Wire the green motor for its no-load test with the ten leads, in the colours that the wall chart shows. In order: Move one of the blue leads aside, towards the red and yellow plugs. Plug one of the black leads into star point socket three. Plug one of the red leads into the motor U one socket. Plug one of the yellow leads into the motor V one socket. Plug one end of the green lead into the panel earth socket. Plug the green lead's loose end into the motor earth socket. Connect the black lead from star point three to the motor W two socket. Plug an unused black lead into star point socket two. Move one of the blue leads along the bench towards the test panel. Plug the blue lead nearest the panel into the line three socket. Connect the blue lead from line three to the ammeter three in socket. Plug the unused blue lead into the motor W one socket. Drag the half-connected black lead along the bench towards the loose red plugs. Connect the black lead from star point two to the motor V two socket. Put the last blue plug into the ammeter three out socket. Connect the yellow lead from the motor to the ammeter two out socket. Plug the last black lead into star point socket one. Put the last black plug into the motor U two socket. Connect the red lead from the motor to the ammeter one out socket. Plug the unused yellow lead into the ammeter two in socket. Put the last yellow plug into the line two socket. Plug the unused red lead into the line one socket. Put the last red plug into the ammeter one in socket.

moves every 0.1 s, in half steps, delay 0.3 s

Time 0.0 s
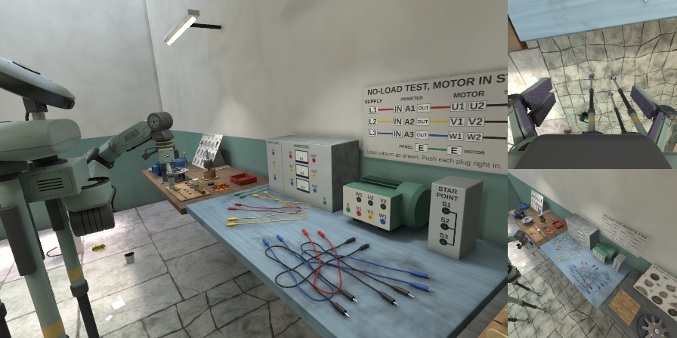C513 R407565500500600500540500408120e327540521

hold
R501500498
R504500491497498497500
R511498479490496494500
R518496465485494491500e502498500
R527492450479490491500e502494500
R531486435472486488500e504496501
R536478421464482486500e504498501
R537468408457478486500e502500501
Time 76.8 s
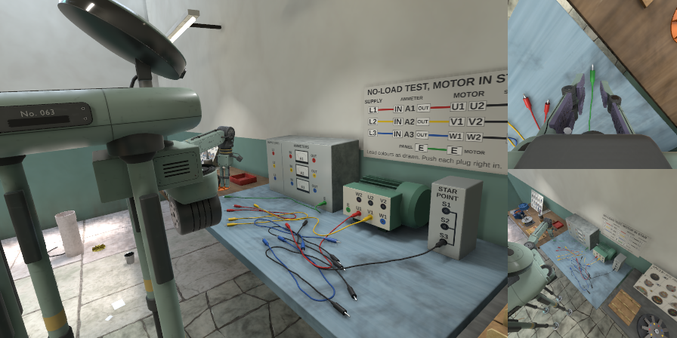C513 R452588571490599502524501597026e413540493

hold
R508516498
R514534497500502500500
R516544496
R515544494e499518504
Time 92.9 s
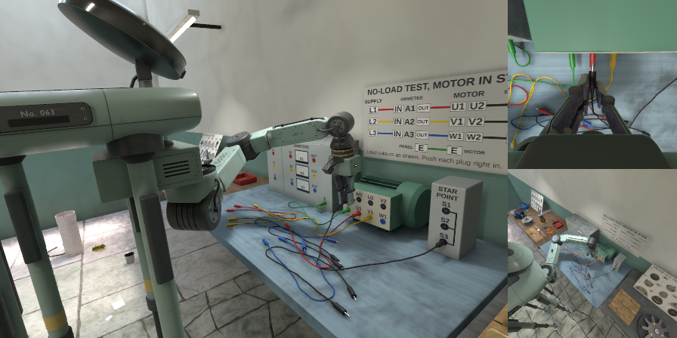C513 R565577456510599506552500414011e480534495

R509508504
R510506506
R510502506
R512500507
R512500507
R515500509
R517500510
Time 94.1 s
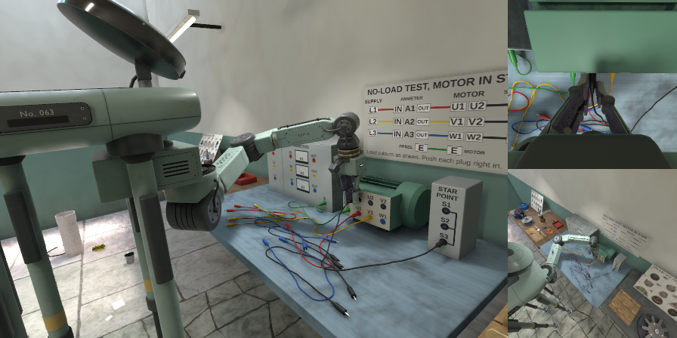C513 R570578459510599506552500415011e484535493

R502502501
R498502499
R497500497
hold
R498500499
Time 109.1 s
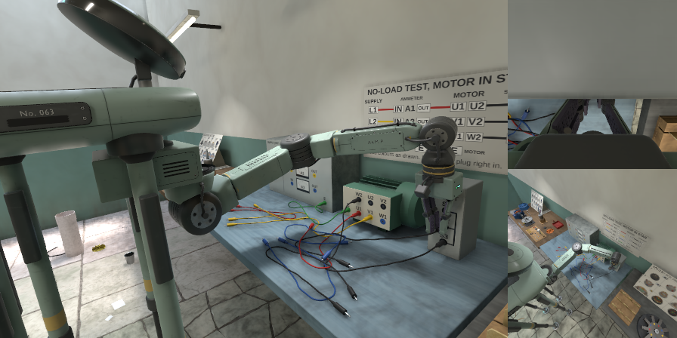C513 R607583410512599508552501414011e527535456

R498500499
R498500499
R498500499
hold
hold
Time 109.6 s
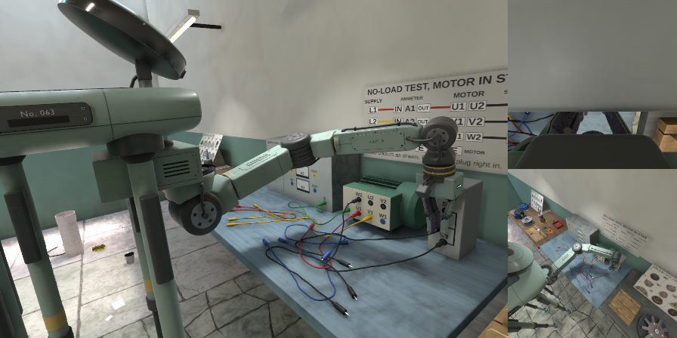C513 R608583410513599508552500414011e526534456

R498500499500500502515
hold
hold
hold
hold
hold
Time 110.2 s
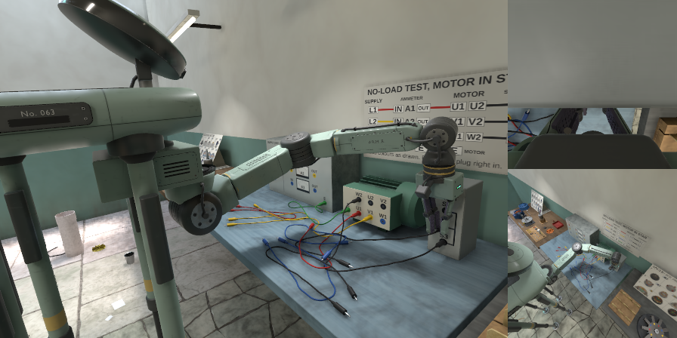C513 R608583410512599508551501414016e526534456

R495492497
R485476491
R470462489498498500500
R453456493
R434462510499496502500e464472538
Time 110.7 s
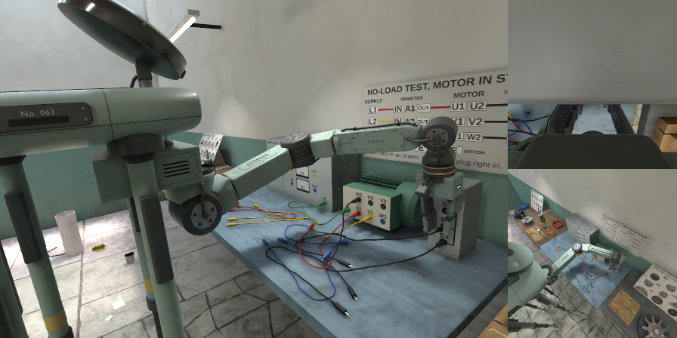C513 R607583410512599508552501414026e526533456

R417478533497492505500e446476558
R405490550495488505500e435484571
R399496558496486507500
R399498558496486507500
R399500558496488507500
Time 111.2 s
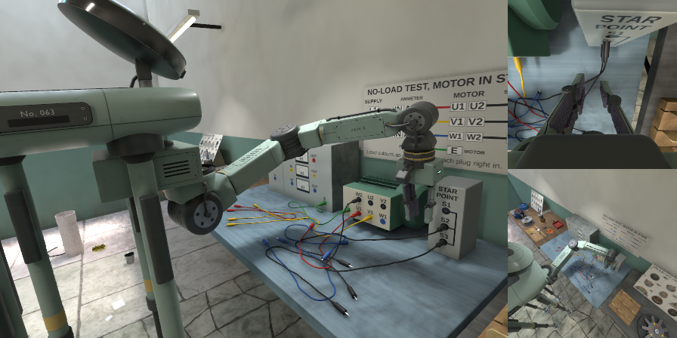C513 R592573411511599507555500416026e518527465

R397500560496488509500e412500563
R399500558496488509500e410500555
R402500555496488507500e408508551
R402500555494486508500e404512546
R414502552496488507500e412512536
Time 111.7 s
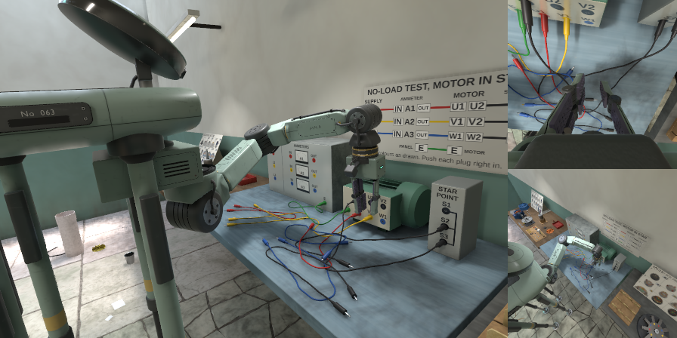C513 R565572427506600504564500423026e496527484

R429504548498492507500e423514529
R450504539497496505500
R470506530
R483506523
hold
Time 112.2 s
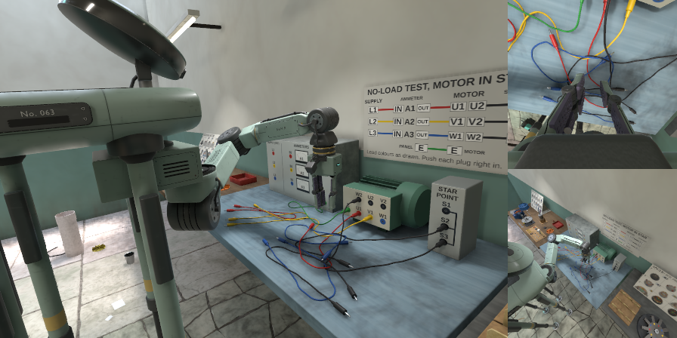C513 R541573441501600501572500430026e471529496

R499500502
hold
hold
R492510518500502500500
R483520539502508500500
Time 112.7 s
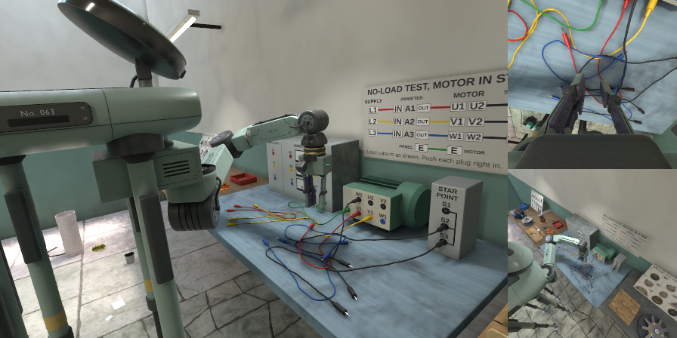C513 R537573446500600500572500431026e466532498

R472530562501514498500e434514510
R464538579501518498500e411510507
R458540591501520498500e411528507
R460542588502520500500e422546509
R465536576502516500500e437540503
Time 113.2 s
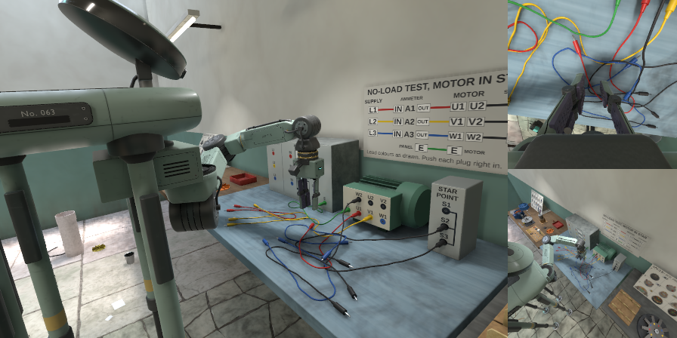C513 R532579456501600501567500426026e458535500

R472530562502514500500
R480520544502510500500
R488512528502506500500
R493506514
R497502505
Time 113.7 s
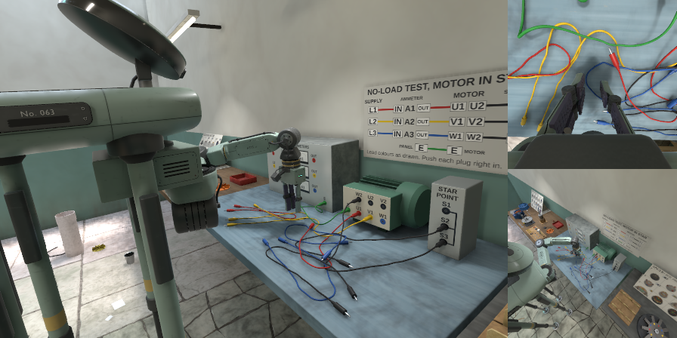C513 R523588477502600501554500416026e438545501

hold
hold
R495516495500500500492
R489532490
R487540489
R487542489
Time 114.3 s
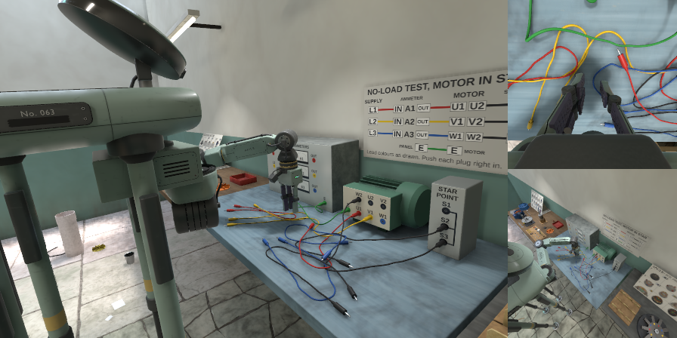C513 R522589479503600502553500415026e435547501

R490536492e485516499
R495526497e487506499
R498522499e492506500
R498518500e496514501
R500510500e496506501
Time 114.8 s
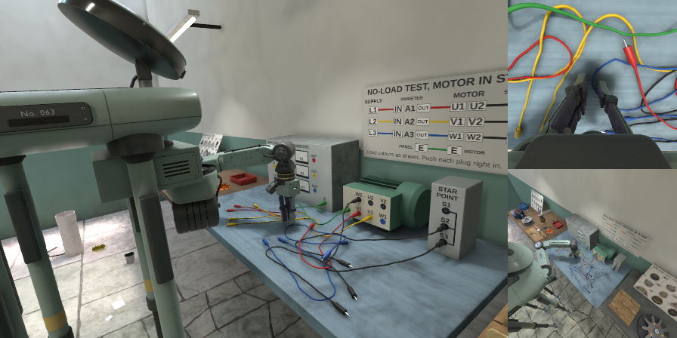C513 R519599477503600502553500415018e431552501

Re498500500
hold
R500502500500500500482
hold
hold
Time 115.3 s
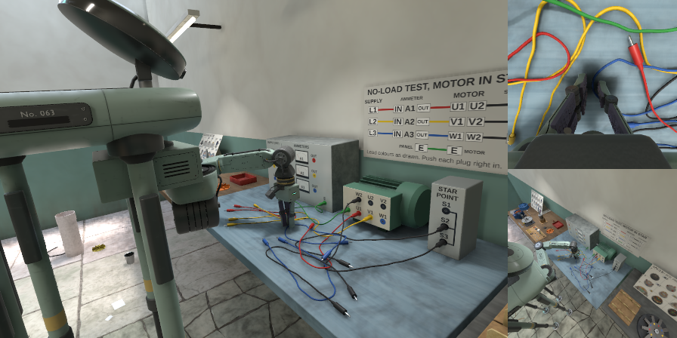C513 R518603477503600502553500415018e431553501

hold
hold
hold
hold
hold
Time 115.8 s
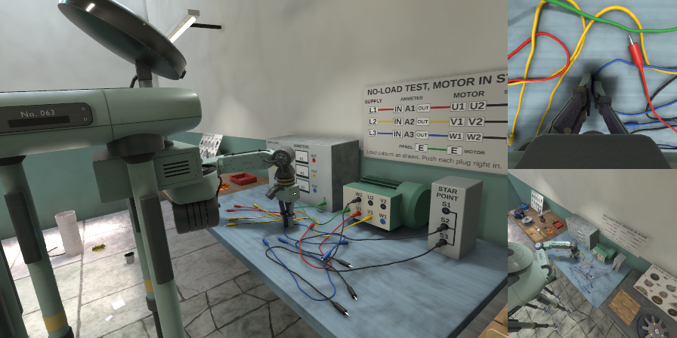C513 R518603477503600502553500415003e431554501

hold
hold
R492484508
R482472521
R472472536
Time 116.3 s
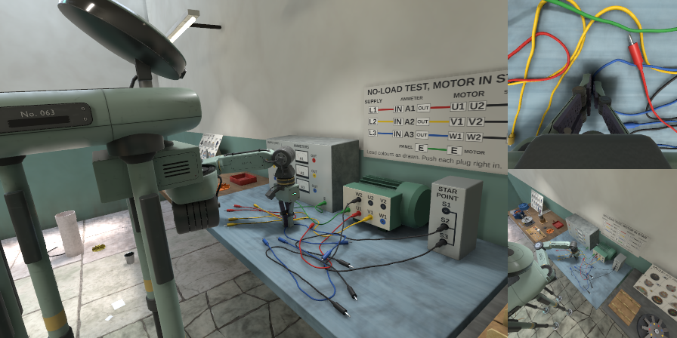C513 R518603477503600502553500415003e431554501

R466484545500500500500
R462492548
R459496551e453502483
R460498549e454498482
R464498546
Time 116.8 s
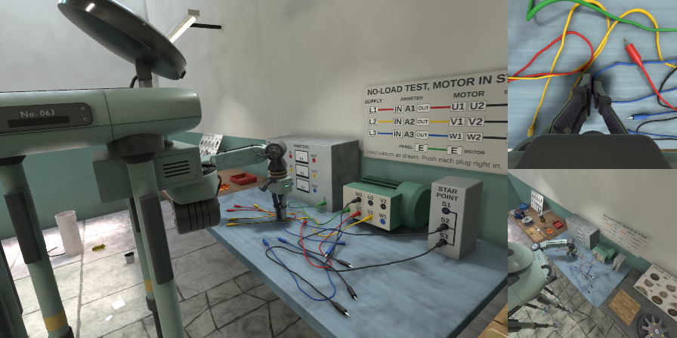C513 R512598485503600502552500415003e424553499

R472500536e470498487
R480500528e479486489
Re490486494
R497498503
R500500500
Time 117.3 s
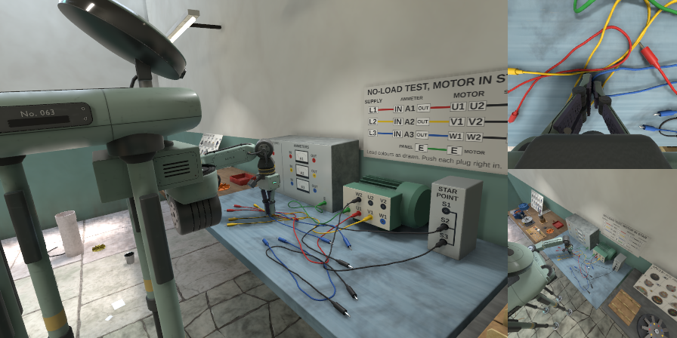C513 R503598496503600501552500415003e413554495

hold
hold
hold
hold
R487500515
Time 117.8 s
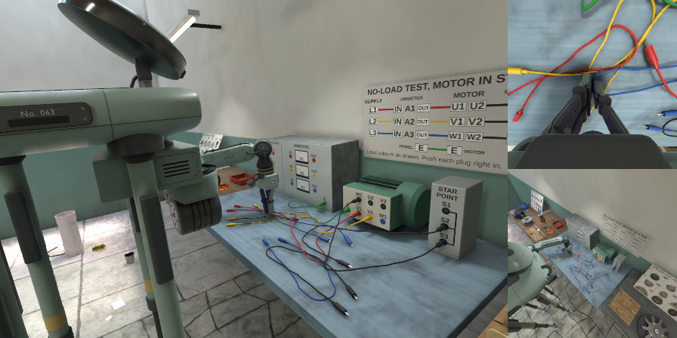C513 R502597498503600502553500415003e411552494

R476498535
R464498548
R459498553e469500483
R458498556
R458498556
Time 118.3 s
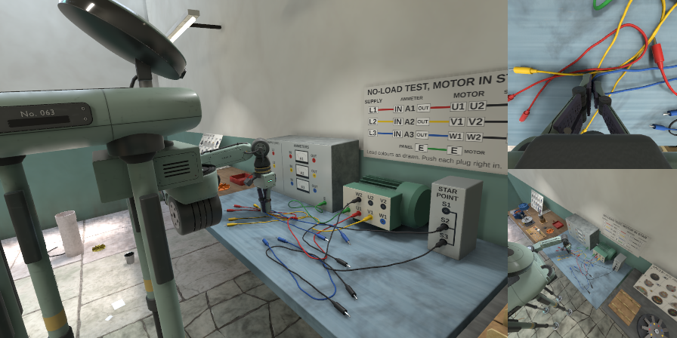C513 R499597502503600501552500415003e409553493

R459500553502500501500
R460500555
R461498553e485496489
R463498550e485494489
R472498538
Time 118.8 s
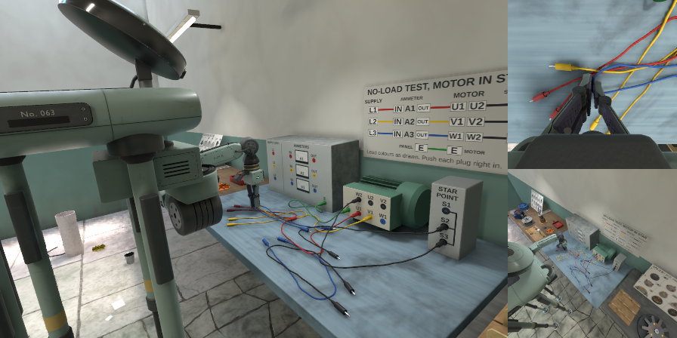C513 R487597517503600502552500415003e402555489

R480498526
R489500513
hold
hold
hold
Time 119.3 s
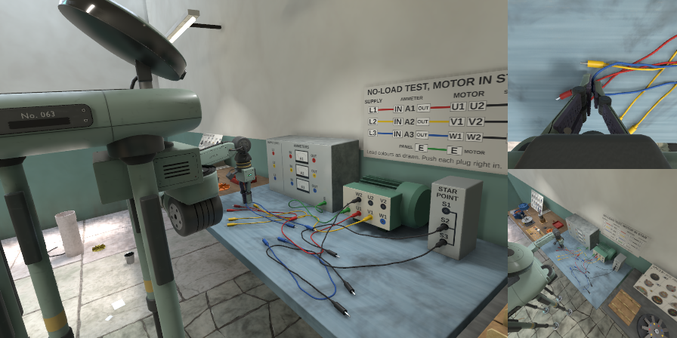C513 R480597528503600502552501415003e399554487

R500492516
R498484535
R498476552
R496472561500500500500e524466513
R495470563e523450509
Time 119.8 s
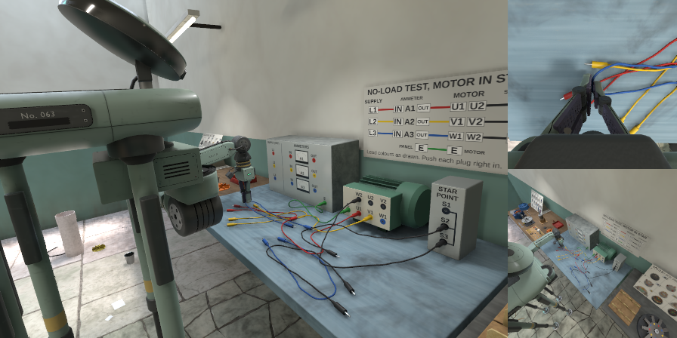C513 R479596530503600502552501415003e399554487

R493470565e527458510
R495472565e532474513
R497470565
R496472559
R496476552
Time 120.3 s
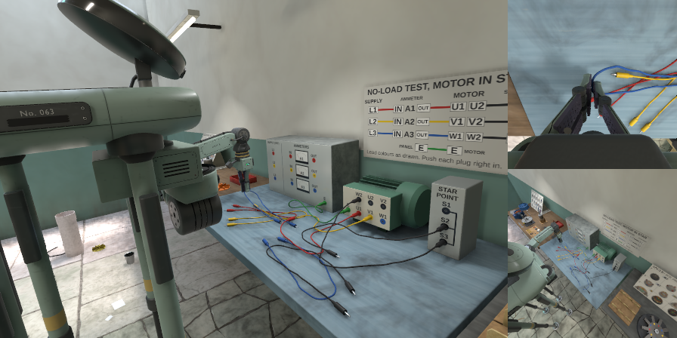C513 R478588547503600501552500415003e406546490

R497482540
R498486527
R499494513
hold
hold
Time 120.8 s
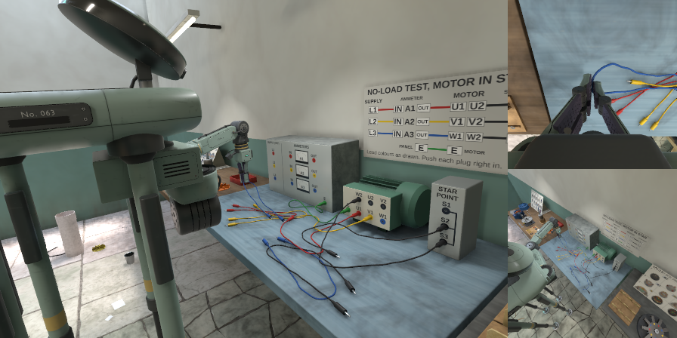C513 R477582561503600502552500415003e416542495

hold
R505486513
R513470528
R520456540
R525446552e580464515
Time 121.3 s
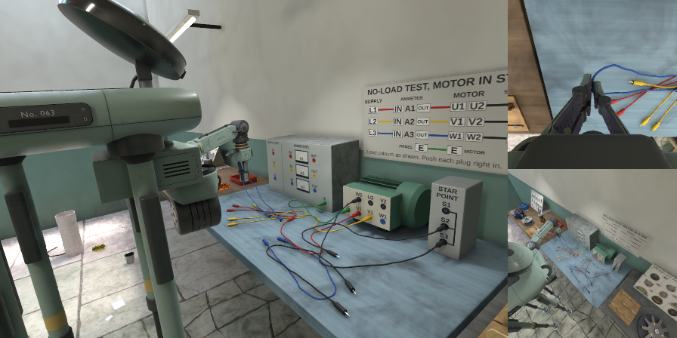C513 R477581562503600502552500415003e417542495

R526442557e597460511
R526442557
R522452548
R517464535
R510476522
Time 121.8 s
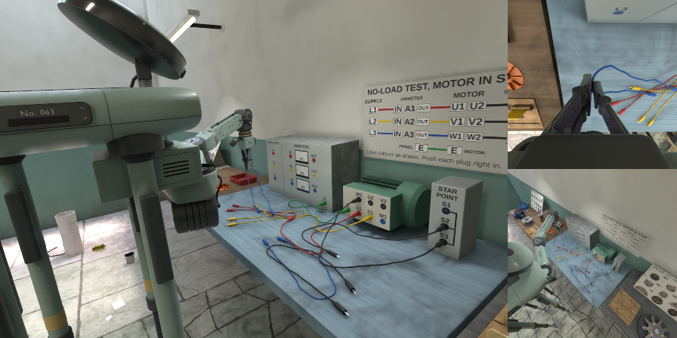C513 R483569573503600501552499415003e436535499

R505488511e585490487
Re543496491
hold
hold
hold
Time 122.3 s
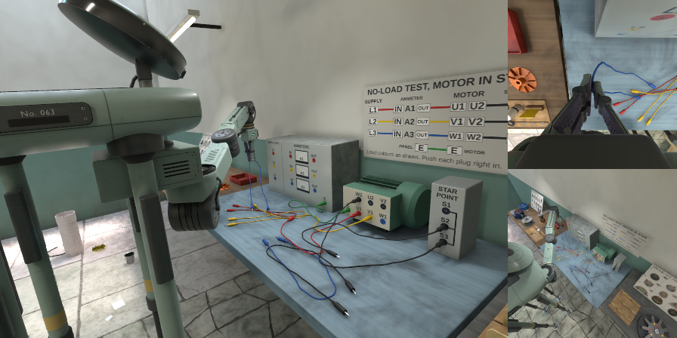C513 R487560581503600502552500415003e466529497

hold
hold
R495500514508500500500e443502510
R490500527518500500500e407502515
R481498542526498498500
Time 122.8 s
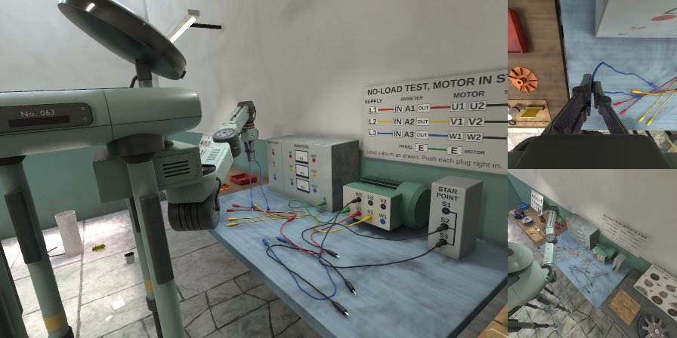C513 R486560581503600502552501415003e467529497

R480498552534496498500
R482500554537496499500
R483500547535496500500
R487500538526496498500
R490500527518498498500
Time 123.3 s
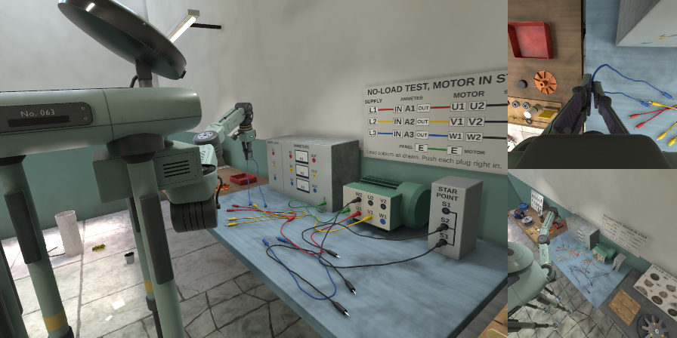C513 R483560591502597524554519418003e449530499

R495500514510498500500
hold
R500498500
hold
hold
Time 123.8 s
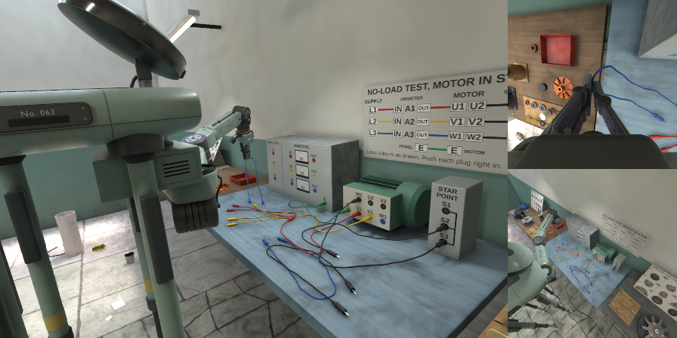C513 R480560599502591541556533424003e438532498

R500500500
R504508501500502498500
R512524505498504492500
R520542507498506484500e487524507
R530558511497510478500e483536504
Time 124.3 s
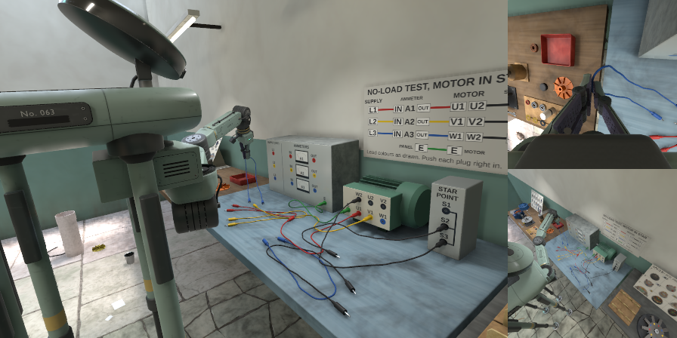C513 R480560599502591541556533424003e438532498

R534566512498512474500
R536568512496514474500
R534570512496514474500
R534570512496514474500
R532564513499512478500
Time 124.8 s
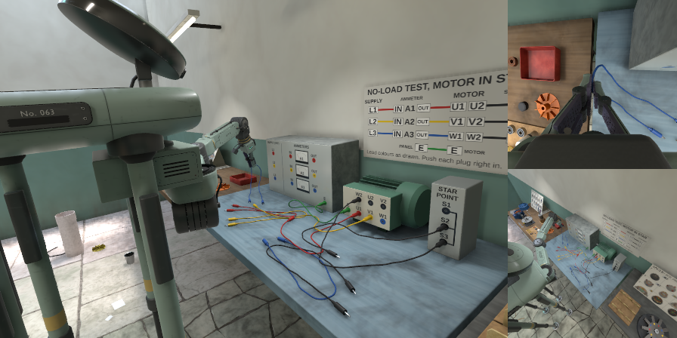C513 R488574601522590537554521419003e435540500

R527560510498510484500
R520552507500506490500
R514546507
R510540506500500498500e508516500
R507534504e508510500
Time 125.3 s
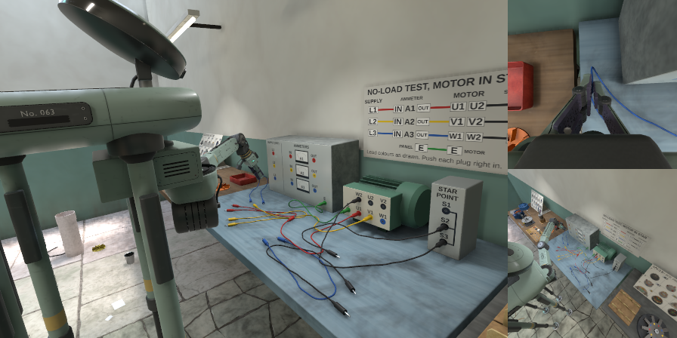C513 R495590604542585531548508413003e437555502

R503524503500500500500e504510501
Re502506501
hold
hold
hold
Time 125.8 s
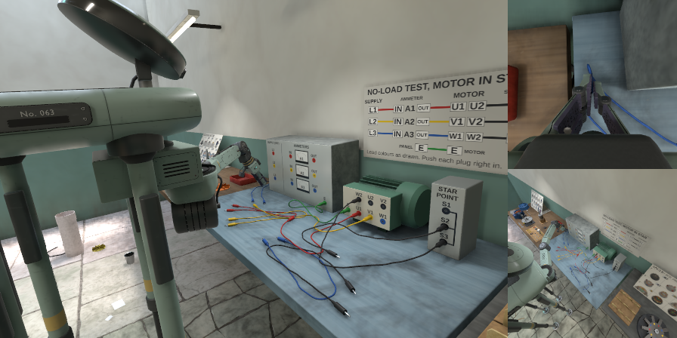C513 R499600605545584530547507412003e439560503

R500500500500500500523
hold
hold
hold
hold
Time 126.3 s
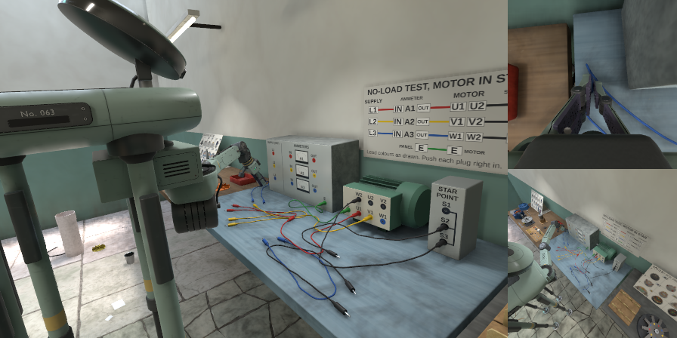C513 R498600605544584531547507412007e439560503

hold
R495492497
R485474491
R476456485
R472442480
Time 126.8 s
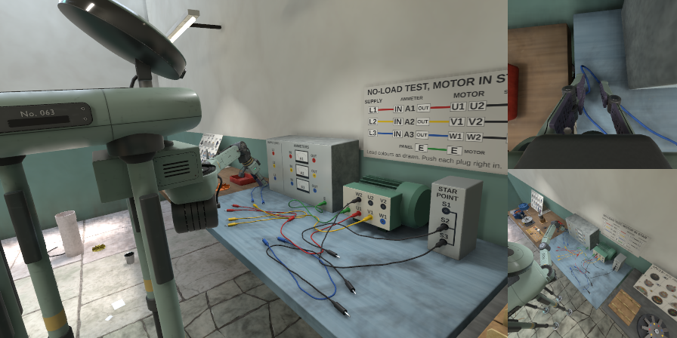C513 R498600605544584530547507412026e439560503

R472446480
R478458485e474474494
R487476491
R495490495
hold
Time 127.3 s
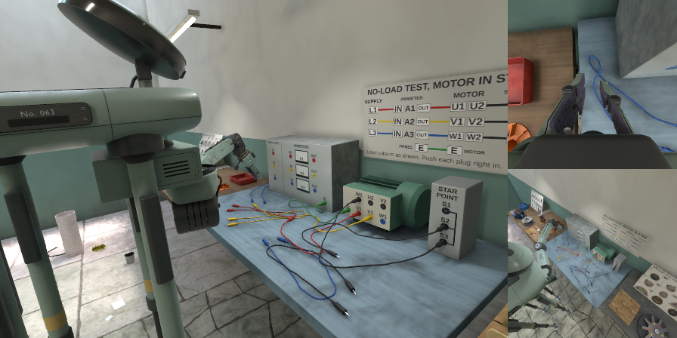C513 R492589601544584531547507412026e430556501

hold
hold
hold
hold
R498500492499512502500
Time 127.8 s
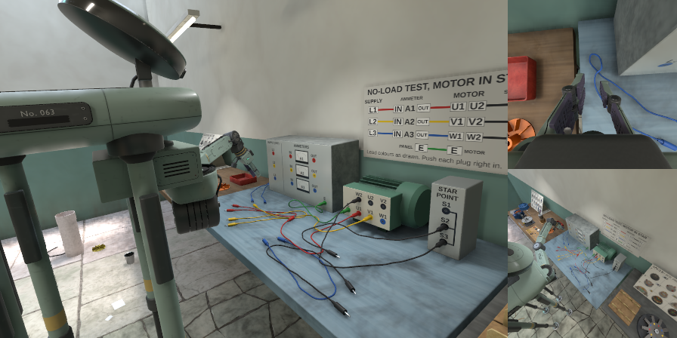C513 R490586600544584530547507412026e428553500

R497498480497524505500
R494498468496538507500
R492498461496550509500
R493498456497556511500
R492498452497558511500
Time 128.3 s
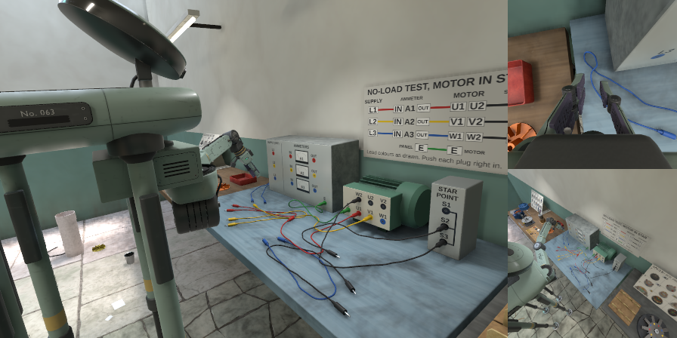C513 R490586598545585526539507408026e429553500

R494496450497560513500
R492498450499560513500
R494498452501560512500
R492498450501560514500e515482501
R493498448503560514500
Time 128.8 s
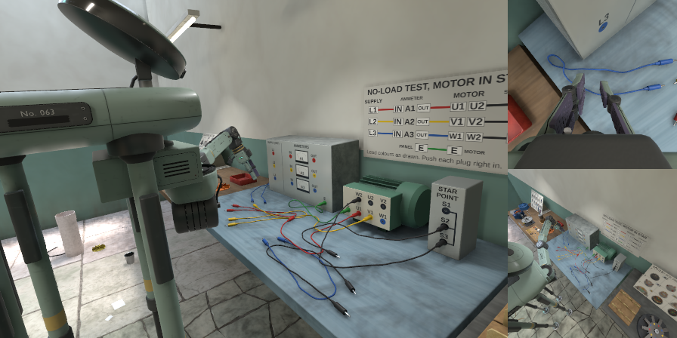C513 R488585585542591498483506402026e436550502

R493498448503560514500
R494498450505560511500
R494498450507560511500
R492498449507558511500e467484490
R494496450508558508500e464464486
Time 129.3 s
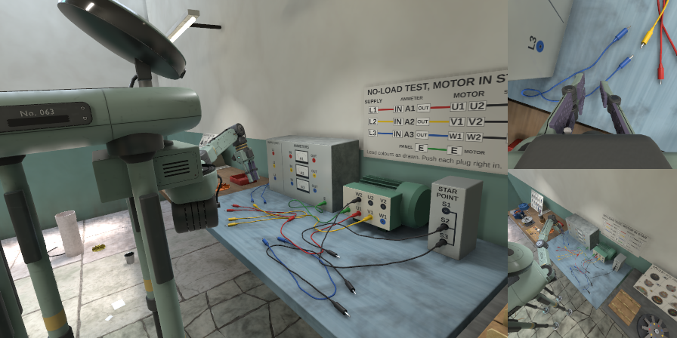C513 R486584571525595481432503427026e437548502

R494496450508556506500e461462483
R495500454507550504500e466468486
R496508460507540504500e468472485
R498516466505528503500e470486487
R498522476502514500500e478500493
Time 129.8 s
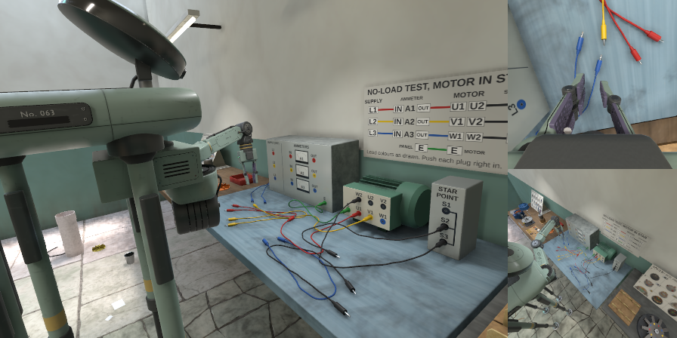C513 R484583559508598481405501468026e428543499

R500526484
R500518492
R501506498498500500500
hold
hold
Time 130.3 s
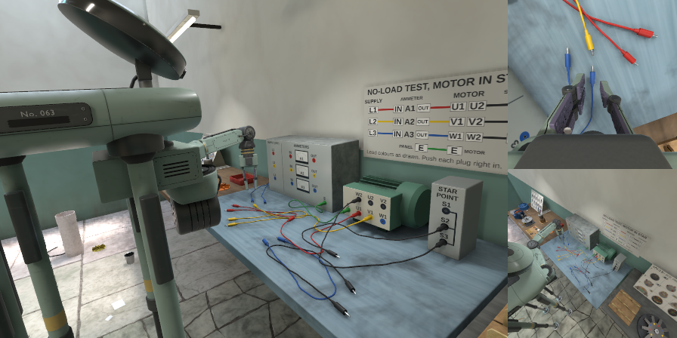C513 R484589550502599484400500490026e421540496

hold
R499516506500502500500
R499534513
R498544515500502500500
R498542515502504500500
